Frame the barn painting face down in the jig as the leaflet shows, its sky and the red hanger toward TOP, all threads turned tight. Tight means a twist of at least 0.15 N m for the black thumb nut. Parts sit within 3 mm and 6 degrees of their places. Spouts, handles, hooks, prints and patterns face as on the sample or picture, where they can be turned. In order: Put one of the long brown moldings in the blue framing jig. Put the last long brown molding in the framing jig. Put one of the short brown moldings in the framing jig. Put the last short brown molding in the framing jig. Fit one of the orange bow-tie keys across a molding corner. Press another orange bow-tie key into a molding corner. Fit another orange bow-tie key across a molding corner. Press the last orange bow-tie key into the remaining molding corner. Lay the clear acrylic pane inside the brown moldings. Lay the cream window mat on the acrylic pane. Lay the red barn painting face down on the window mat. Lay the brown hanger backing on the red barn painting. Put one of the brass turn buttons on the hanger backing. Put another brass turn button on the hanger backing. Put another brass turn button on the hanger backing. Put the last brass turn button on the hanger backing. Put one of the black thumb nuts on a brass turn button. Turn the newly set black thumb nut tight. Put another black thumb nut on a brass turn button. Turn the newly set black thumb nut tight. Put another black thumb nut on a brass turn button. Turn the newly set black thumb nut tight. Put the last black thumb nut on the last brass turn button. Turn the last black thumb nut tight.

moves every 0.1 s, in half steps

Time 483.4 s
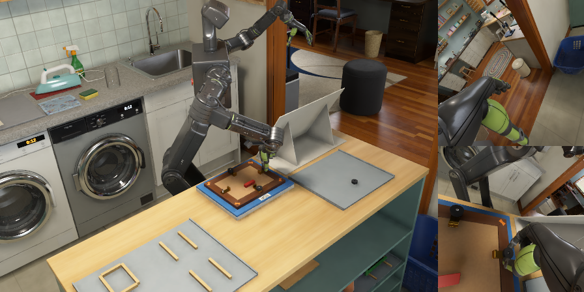C531 R535751628500600499495501600008t515531624i516564625m506545563r490543556l478542551e476667602 L603684823500600500400500497096t515512623i521394624m504394625r487393622l472396602e531684855

R496500498500588498500
R496498500500554498500
R498500500500520498500
hold
hold
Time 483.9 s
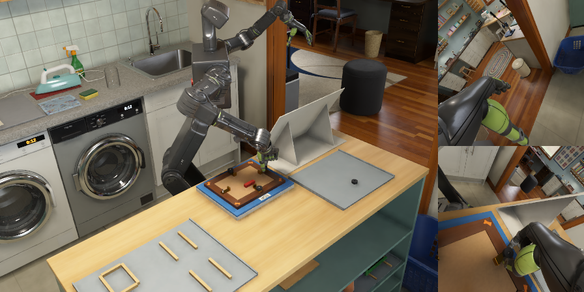C531 R535751628500600500537500593008t515531624i516564625m506545563r490543556l478542551e467662605 L603684823500600500400500497096t515512623i521394624m504394625r487393622l472396602e531684855

R498500500500490500500t502512496i501488496
R498500500500476500500t500504499i500496499
R498500500500444500500t500499500i500501500
R498500502500412500500t500497500i501502500
R500500502500396500500t499497500i501502500
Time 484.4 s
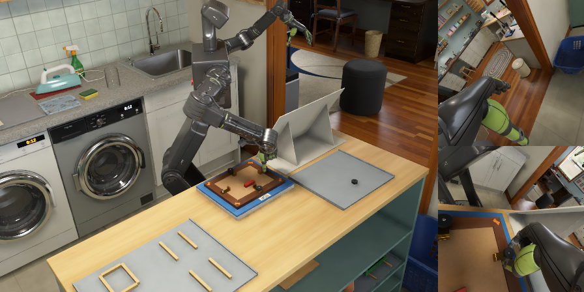C531 R535751628500600500509500600010t516530624i515566625m506545563r490543556l478542551e474666603 L603684823500600500400500497096t515512623i521394624m504394625r487393622l472396602e531684855

R500498500500394500500
R500498500500392500500
R498498502498392500500t500499500i500499500m500500502r500499501l500499501
R498498502498394500500i499499500m500499505r500498503l500498504
R498496502498402500500t500499500m500499505
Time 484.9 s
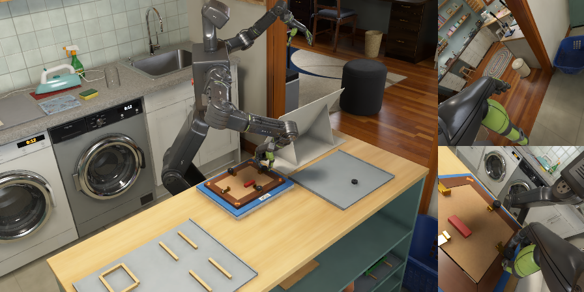C531 R535751628501600500422500562013t515528624i516568625m506545564r490543557l478541551e492674600 L603684823500600500400500497096t515512623i521394624m504394625r487393622l472396602e531684855

R498498502500438502500t500499500m500499504r500498503l501499503
R498498502500478502500m500500502r500500502
R498498500m500500502r500500502l501499502
Rm500499503r500500502l501499502
Rt500504500i500495500m500500505r500499505l500500504
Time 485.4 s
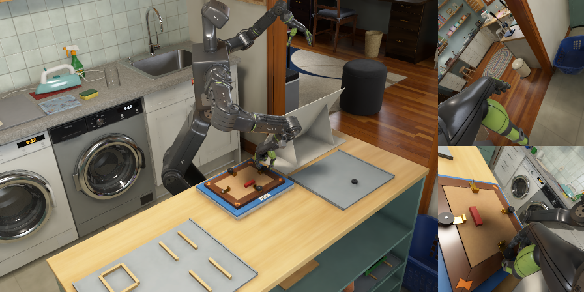C531 R535751628500600500404500529013t515527624i515567625m507543569r490541561l479539556e496676600 L603684823500600500400500497096t515512623i521394624m504394625r487393622l472396602e530684855

R498498502500502500500r500499505l500500503
R498498502500508500500i500495500
R498498500500520498500t500501500i500497499
R498498500500534498500t500506499i501493498m500500499r500501499l501500499
R500498500500560500500t501511497i502488496m500500497r500500497l501500497
